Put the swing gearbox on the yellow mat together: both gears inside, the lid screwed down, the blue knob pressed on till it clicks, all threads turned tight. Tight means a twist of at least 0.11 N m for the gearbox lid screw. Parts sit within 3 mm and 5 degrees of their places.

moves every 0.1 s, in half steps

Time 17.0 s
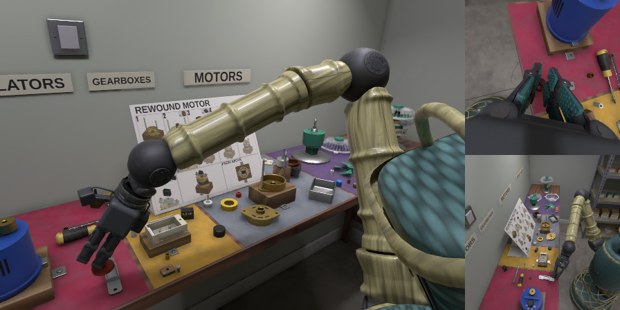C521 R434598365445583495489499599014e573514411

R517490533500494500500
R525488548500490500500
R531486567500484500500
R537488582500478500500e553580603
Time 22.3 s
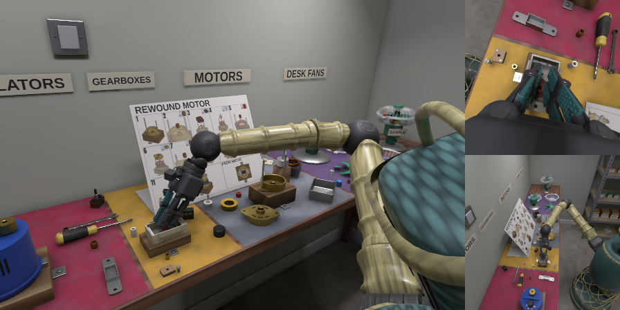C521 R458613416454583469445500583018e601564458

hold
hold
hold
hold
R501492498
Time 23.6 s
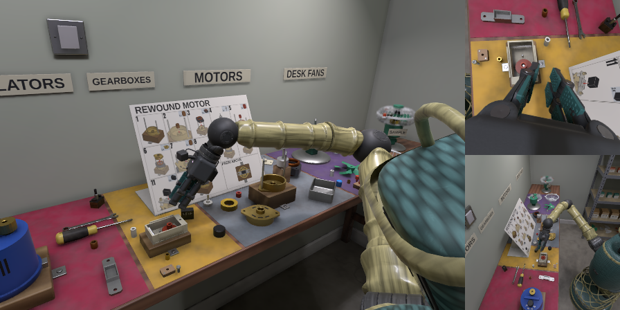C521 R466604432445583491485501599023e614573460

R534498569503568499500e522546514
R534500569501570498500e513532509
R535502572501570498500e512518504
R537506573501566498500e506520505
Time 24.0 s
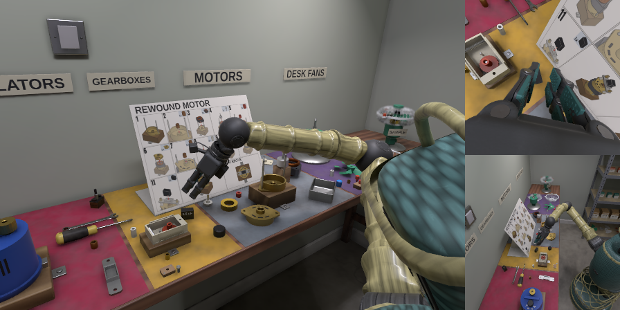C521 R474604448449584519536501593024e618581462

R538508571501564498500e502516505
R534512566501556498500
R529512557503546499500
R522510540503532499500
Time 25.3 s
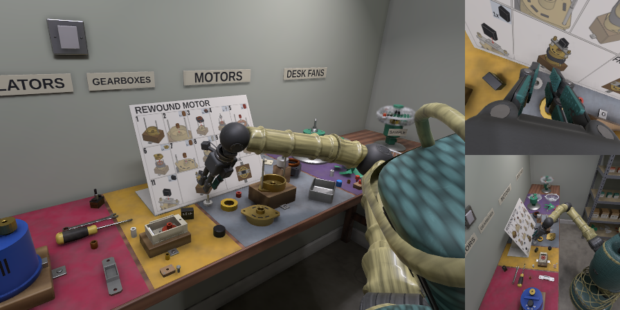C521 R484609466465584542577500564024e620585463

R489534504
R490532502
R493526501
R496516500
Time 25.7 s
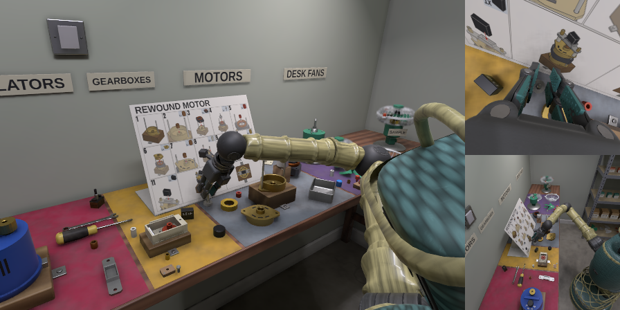C521 R482616467465584542577500564023e619586464

R497510501
hold
hold
hold
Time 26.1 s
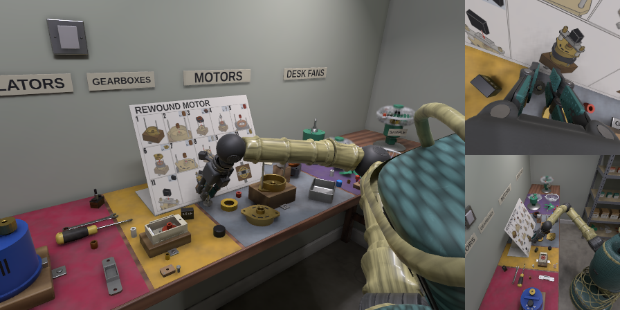C521 R482617467465584542577500564023e619586464

R501498498498500499477
hold
hold
R498500499
hold
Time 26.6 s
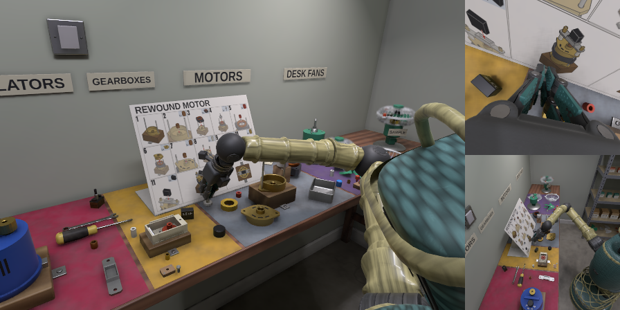C521 R482617467465584541577501564006e619586464

hold
R501494498
R500484496
R496470489500498500500
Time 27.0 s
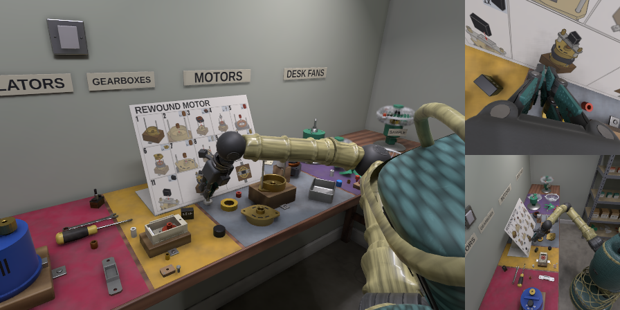C521 R482615466465584541577501564006e618586464

R492458480500496500500e488482496
R484448465500494500500e480470495
R473446451500490500500e473456491
R464450434503486499500e463446488
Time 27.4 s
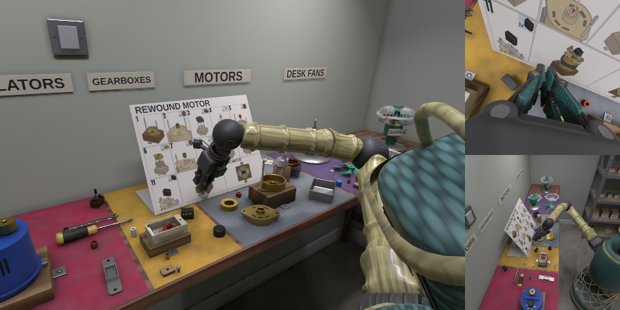C521 R477604458463584539573500568006e614579462

R457458422500484500500e458446485
R452468417500484500500e455448486
R453474416500482500500
R453480416500482500500
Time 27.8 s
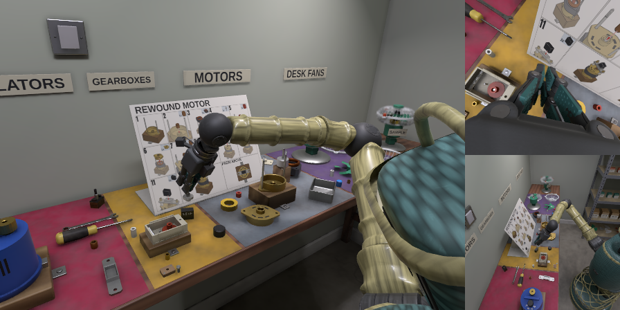C521 R467597440459584535564499577006e604566459

R453482416499482502500
R451484415499484502500e448460483
R453490416498484499500e444464483
R457502426498486499500e449470485
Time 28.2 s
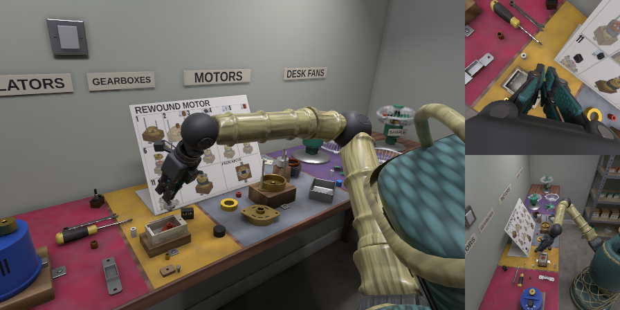C521 R456595422455584530554499584006e592556455

R466512440499490502500e459478488
R478520460499494502500e473490495
R489524478
R494520490
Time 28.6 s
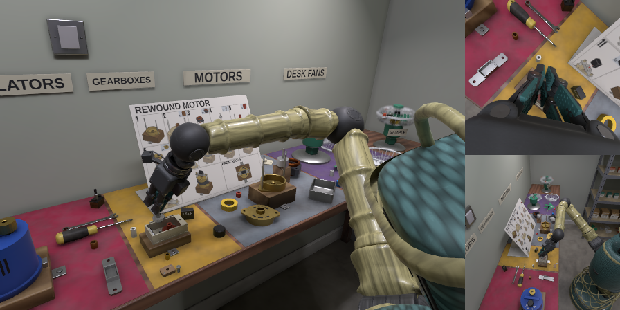C521 R451599414453584528551500586006e585553453

R498514495500498500500
R501506498
hold
hold
hold
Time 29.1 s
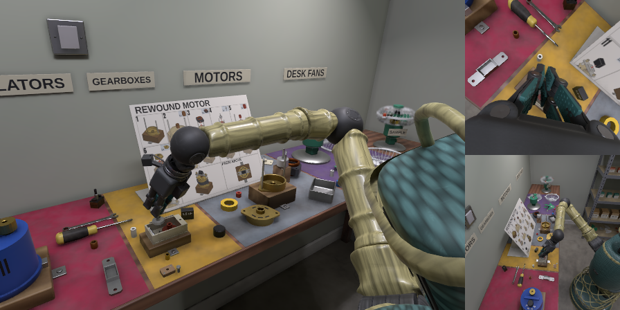C521 R451600414453584527550500586006e585554453

R501500498
R503502499
R503506499
R500508500
R498510499
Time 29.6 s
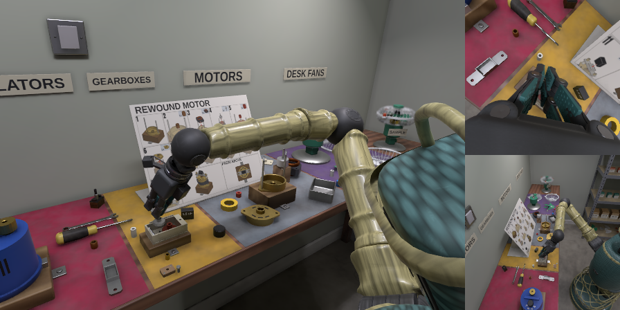C521 R452602414453584527550500586006e585554453

R500510500
R501510498
R501510498
R498510499
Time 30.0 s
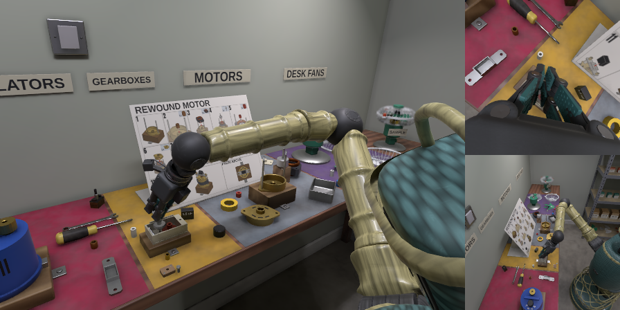C521 R452604414453584527550500586006e585554454

R500510500
R501510498
R501510498
R498510499
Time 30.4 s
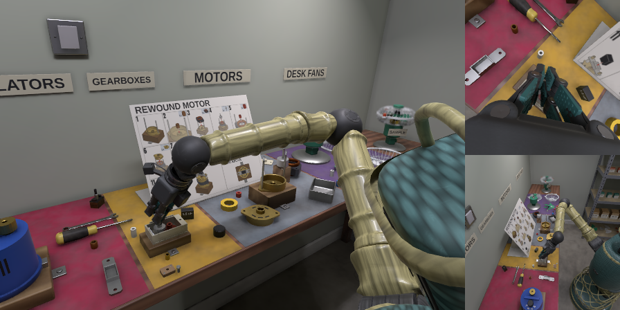C521 R452606414453584527550500586006e585555454

R500510500
R500510500
R500508500
hold
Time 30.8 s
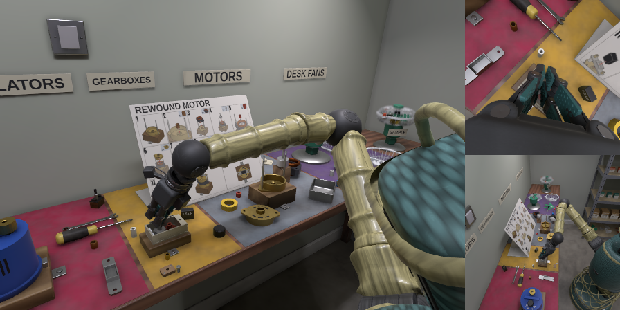C521 R452608414453584527550500586006e585555454

R499502497
hold
hold
R500502500
R500500500
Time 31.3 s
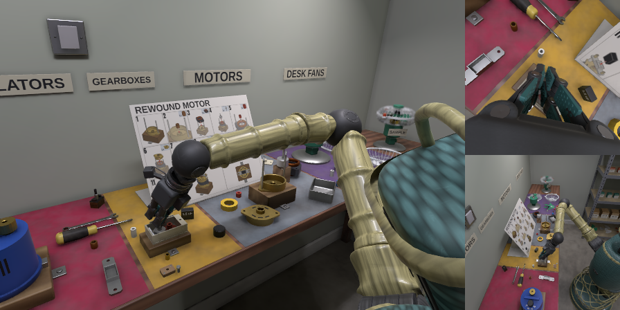C521 R452608414453584527550500586006e585555454

hold
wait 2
R498500499500500500513
hold
hold
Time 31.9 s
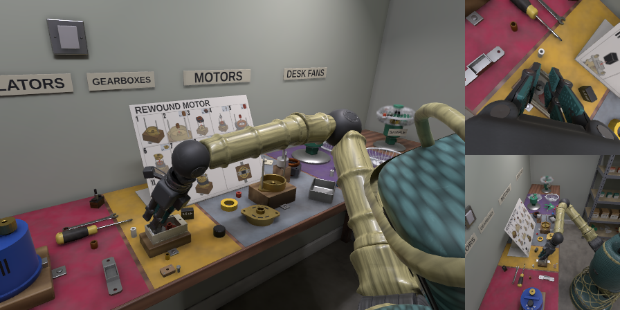C521 R452608414453584527550500586019e585555454

hold
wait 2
R501496498
R501488498e500490500
R500476500e500476500
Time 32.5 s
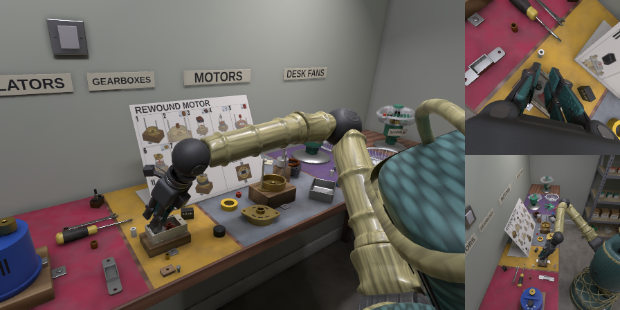C521 R452606414453584527550500586019e585554454

R500464500e500464500
R501454498e501458498
R499448497e501454498
R499450497e499454497
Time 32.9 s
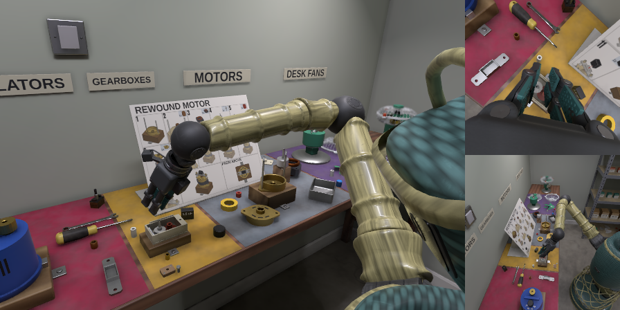C521 R452596414453584527550500586019e585545454

R500458500e500458500
R500462500e500460500
R500460500e500460500
R499460497e500460500
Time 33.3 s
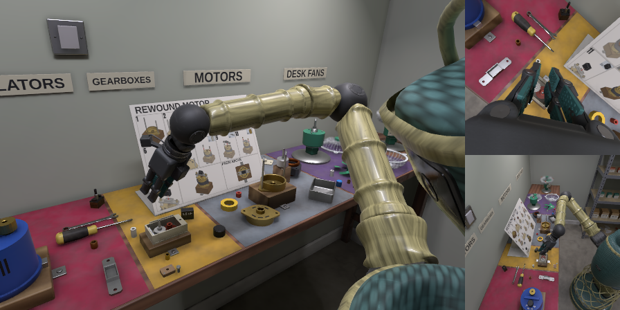C521 R452587414453584527550500586019e585536454

R499462497e500460500
R501462498e500460500
R500460500e500460500
R500460500e499460502
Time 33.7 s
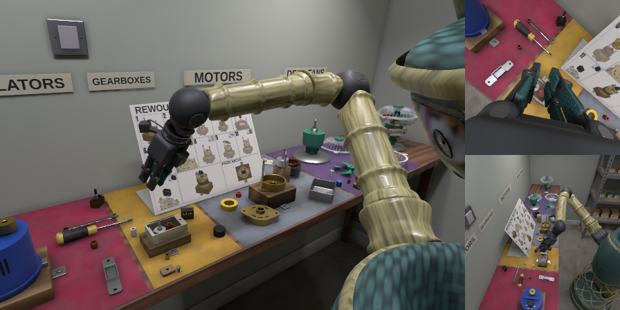C521 R452578414453584527550500586019e585527454

R501464498e499460502
R500472500e496464503
R498484499
hold
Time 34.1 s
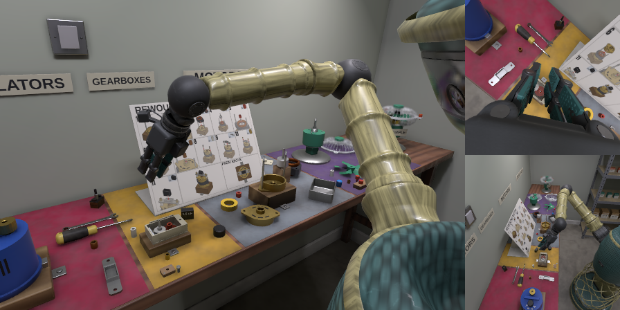C521 R452574414453584527550500586019e585520454

hold
R500496500
hold
hold
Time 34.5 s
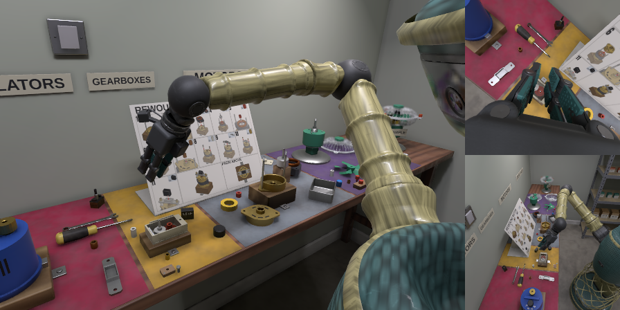C521 R452573414453584527550500586019e585520454

R504492505500502500500
R512482513500504500515
R526474529500506500500
R540470545501508498500
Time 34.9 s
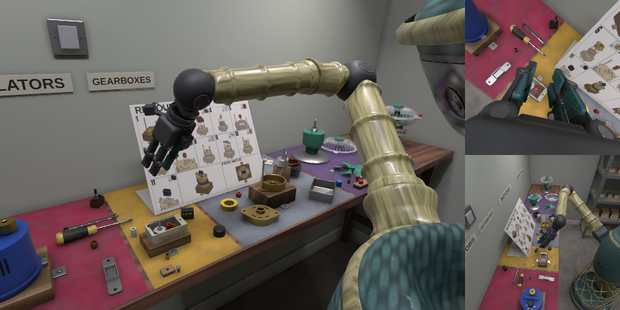C521 R456569419454584529553500585034e589521454

R555474564499512497500e562530516
R566482578499516497500e571544520
R570494587499518497500e575552520
R572502588501520498500e571558518
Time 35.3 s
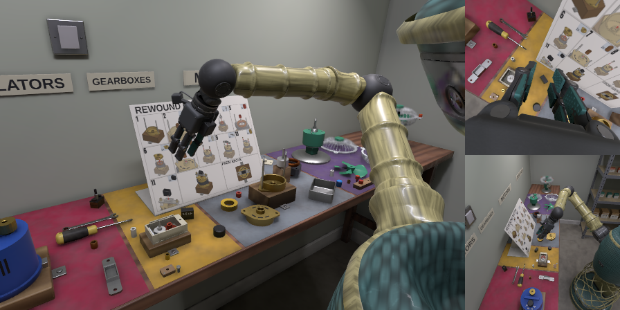C521 R471566436459585533563500578034e604530458

R572508588499522497500e568562517
R571512590499522497500e563568517
R571516590499522497500e553582520
R571516590499524497500e549584518
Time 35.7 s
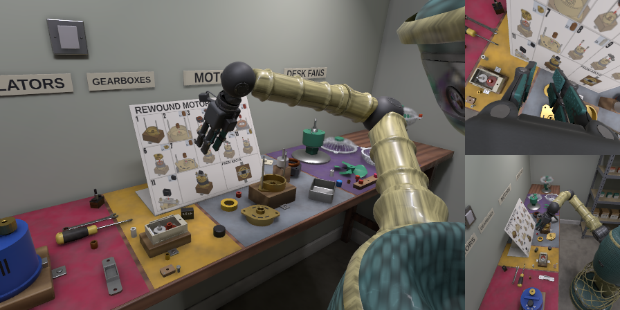C521 R487570456466586537575501567034e618546462

R573518591499526497500e549574509
R575518590499526497500e550568503
R575518590499526497500e547568501
R575518590499528497500e538564499
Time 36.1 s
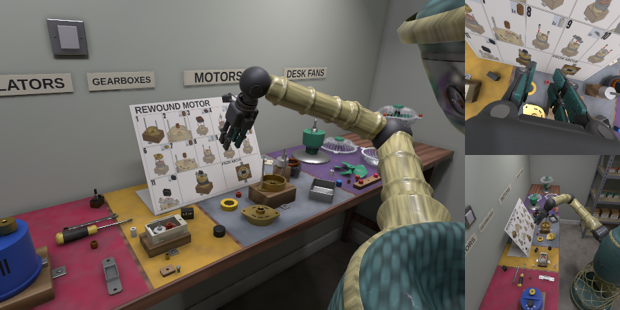C521 R504574476474587541586501551034e629563463

R575522592499528497500e539566498
R575522592499526497500e536564496
R572520593499526497500e527556496
R570522592499528497500e521556497
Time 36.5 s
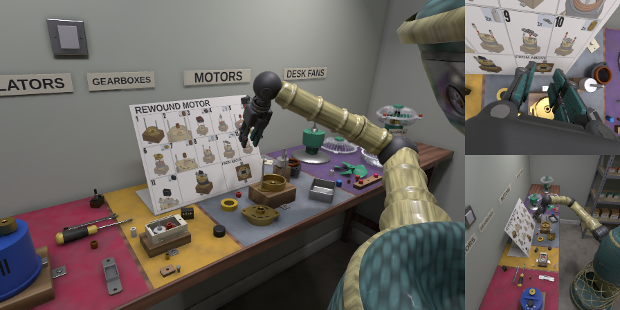C521 R520579496484588544594501533034e637577463

R567524593499528497500
R566526596499526497500
R560524593499524497500
R557526592498524499500
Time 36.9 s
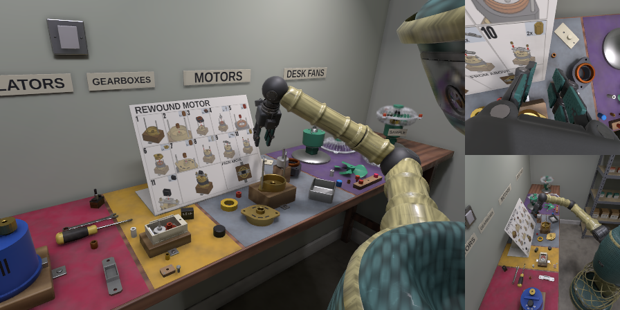C521 R535585517493590543599500515034e641587461

R549526590500522500500
R542528589501522498500
R537528591501520498500
R531530594500520500500
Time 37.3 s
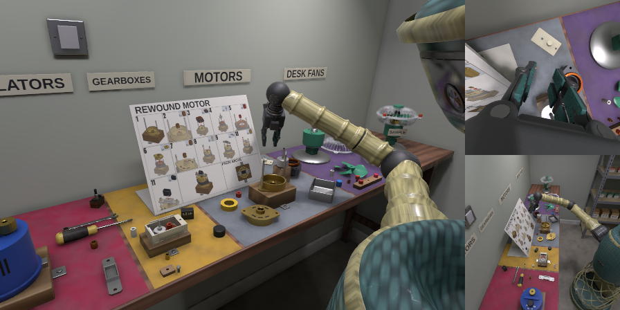C521 R545593537500591542600500500034e642589461

R523534597500520500500
R513538598501520498500
R502542593501518498500
R492548586500516500500
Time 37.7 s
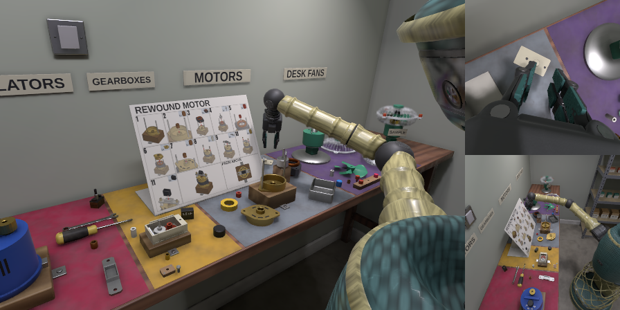C521 R549603560506592539599500485034e636581463

R486546567502512501500
R480540548503510499500
R479528528
R482516509504502500500
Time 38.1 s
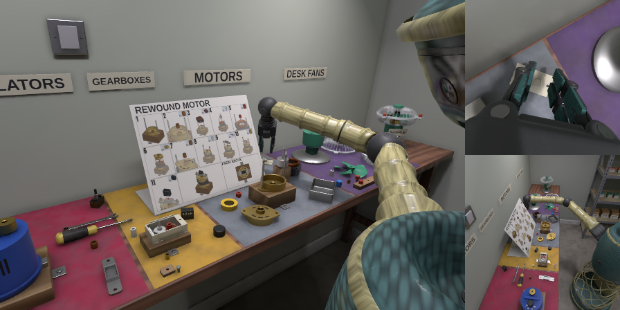C521 R547613572509592539598499479034e629574466

R488504496
R491496491502500501500
hold
hold
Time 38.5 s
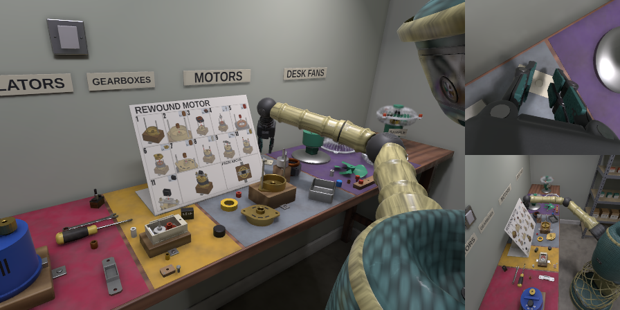C521 R546613571509591540598500478034e629574466

hold
hold
R498504495
R498506495
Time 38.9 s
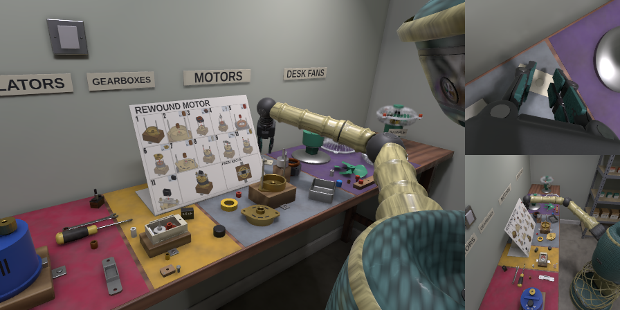C521 R546613571509591540598500478034e629574466

hold
hold
hold
R499510497
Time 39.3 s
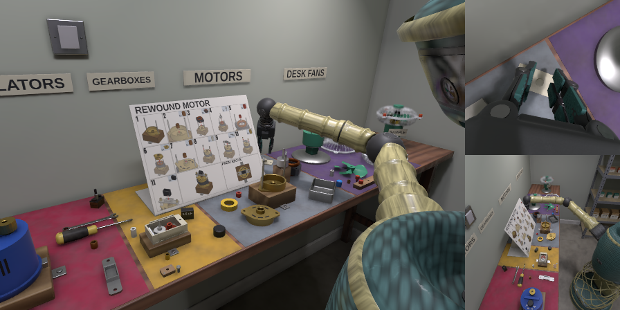C521 R546613571509591540598500478034e629574466

R500520500
R501534503498500499500
R503542504
R503540504
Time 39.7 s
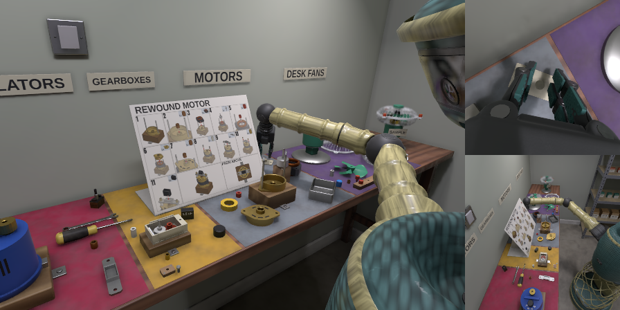C521 R546620572509591540598499478034e629575466

R502532501
R501522498
R499512497
hold
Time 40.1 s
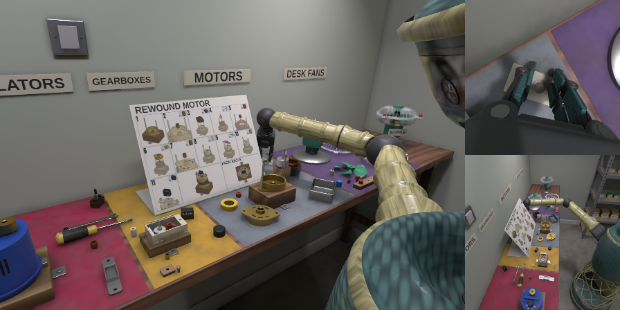C521 R547624573509591540598500478034e629576466

hold
R498500495
hold
R497500496500500500466
hold
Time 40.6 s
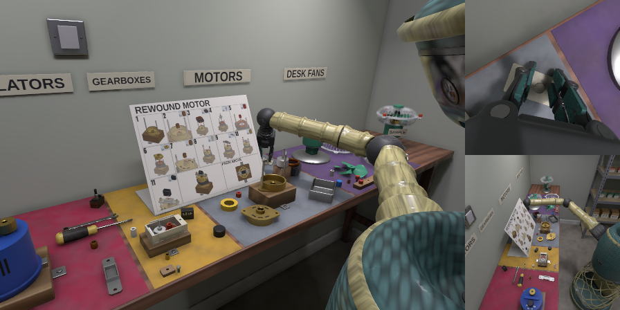C521 R547624573509591540598500478034e629576466

R498502495
hold
hold
hold
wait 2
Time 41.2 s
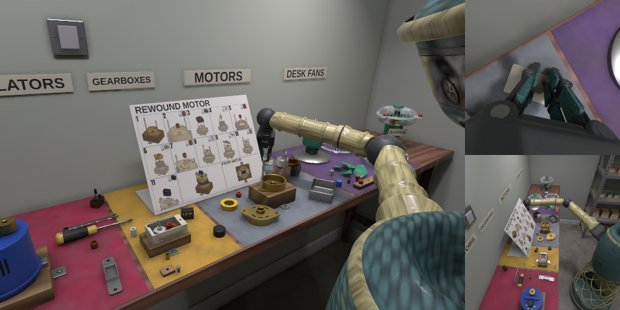C521 R547624572509591540598500478019e629576466

hold
hold
R499498497
R502490496
R506474496
